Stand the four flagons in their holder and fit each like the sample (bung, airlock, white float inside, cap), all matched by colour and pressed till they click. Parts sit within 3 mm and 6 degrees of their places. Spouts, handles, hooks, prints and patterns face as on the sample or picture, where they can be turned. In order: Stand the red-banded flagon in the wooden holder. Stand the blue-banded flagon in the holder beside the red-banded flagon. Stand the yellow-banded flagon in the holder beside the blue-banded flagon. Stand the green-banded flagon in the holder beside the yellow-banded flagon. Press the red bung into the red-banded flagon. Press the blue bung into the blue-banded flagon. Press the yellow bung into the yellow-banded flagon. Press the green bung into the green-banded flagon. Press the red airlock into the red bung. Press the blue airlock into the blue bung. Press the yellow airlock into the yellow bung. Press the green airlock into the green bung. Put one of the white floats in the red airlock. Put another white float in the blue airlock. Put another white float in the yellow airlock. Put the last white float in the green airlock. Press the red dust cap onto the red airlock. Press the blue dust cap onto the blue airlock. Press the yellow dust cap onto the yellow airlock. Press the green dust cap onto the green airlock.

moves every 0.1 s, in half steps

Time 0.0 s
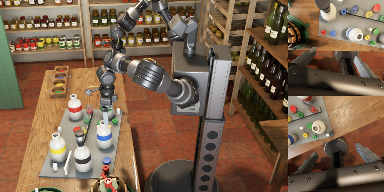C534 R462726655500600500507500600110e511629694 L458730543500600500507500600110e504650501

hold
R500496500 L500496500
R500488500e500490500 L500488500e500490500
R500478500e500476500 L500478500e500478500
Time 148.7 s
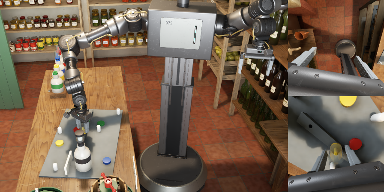C534 R415787586499600500420499560044e400683633 L622678554500600500401500515110e668598596

hold
hold
hold
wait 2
R500476500
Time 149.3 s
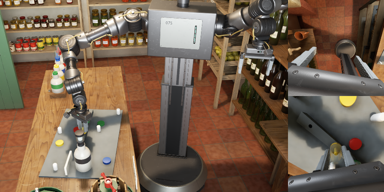C534 R415787586499600500420499559035e400683633 L622678554500600500401500515110e668598596

R497454505
R490440522
R478442545
R466450572
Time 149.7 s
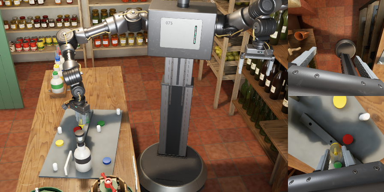C534 R413777590499600500420499560035e396677639 L622679554500600500401500515110e668598596

R457462589
R453470599
R452472601499502498500
R454472600
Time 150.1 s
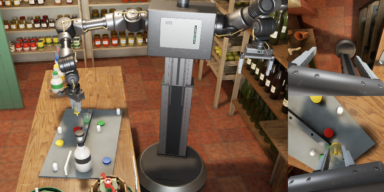C534 R403769612500600500420500560035e391669659 L621678555500600500401500515110e668598596

R454470600
R454470600
R452472599500502500500
R454472600e514456590
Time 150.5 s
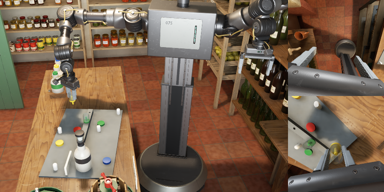C534 R395764630500600500420500561035e392659679 L622678555500600500401500515110e668598596

R452472601502502499500e518460591
R453470599
R453470599500502500500
R452472601
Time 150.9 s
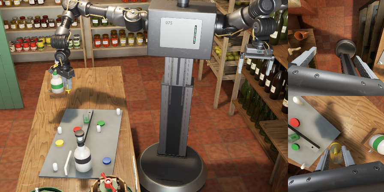C534 R384757653500600500421500562035e396650696 L622678555500600500401500515110e668598596

R452472601501502502500
R453472599
R453470599500502500500
R453472599500502500500e530476547
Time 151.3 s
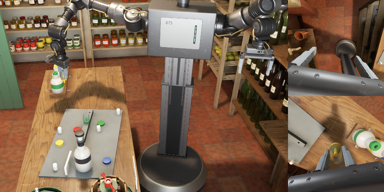C534 R374751673500600500422500562035e402642709 L622678555500600500401500515110e668598596

R453472599
R453470599500502500500
R453466599
R454470594501502502500
